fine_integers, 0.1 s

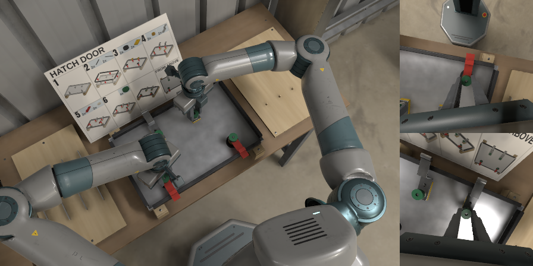R 579 -101 76, 0 0 -100, 24 -97 0, 27. L 435 99 91, -1 0 -100, -33 94 0, 27. Base. Camera 138 155 1169, 31 -20 -93, -53 -85 0
57909,-10095,7585,-31180,-3827,25,2683,43458,9927,9098,5252,-30914,19,2677,0,0,0

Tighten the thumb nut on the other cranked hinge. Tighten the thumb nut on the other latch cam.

57934,-10052,7607,-30909,5591,40,54,43416,9910,9136,-4159,-31132,82,70,-3,-5,3
